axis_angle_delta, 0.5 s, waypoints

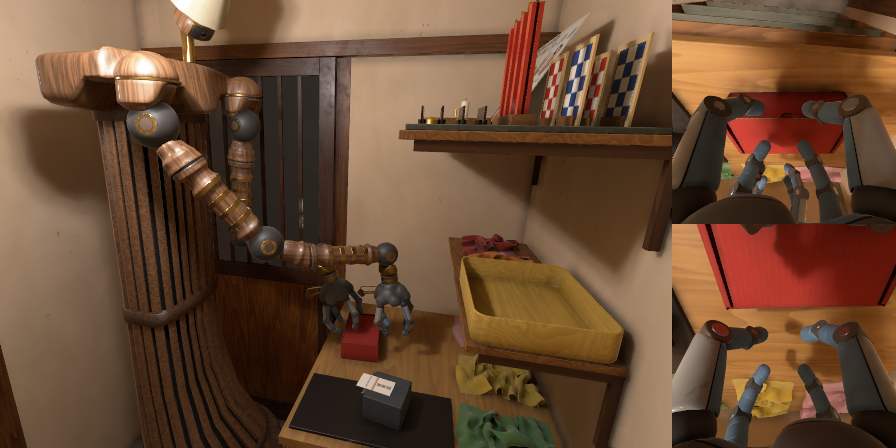R 736 108 923, 18 1 -98, 64 75 13, 69, tips 0 -45 179, 45 0 179, 0 44 179, -45 0 179. L 554 116 908, 36 2 -93, -71 65 -26, 73, tips 0 48 179, 50 0 179, 0 -44 179, -44 0 179. Base. Camera 814 -1073 1624, -25 93 -26, 97 26 2

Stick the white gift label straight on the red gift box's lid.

right position: 0.1 -5.8 6.7; rotation: -0.78 0.63 -0.01 0.1; gripper: 6.9; thumb: 0.0 0.0 0.0; index: 0.1 0.0 0.1; middle: 0.0 0.0 0.0; ring: 0.0 0.0 0.0
left position: 0.4 8.7 4.7; rotation: -0.51 0.55 -0.66 6.5; gripper: 6.9; thumb: 0.0 -0.4 -0.1; index: -0.6 0.0 -0.2; middle: 0.0 0.4 -0.2; ring: 0.5 0.0 -0.2
base: 0.0 0.0 0.0
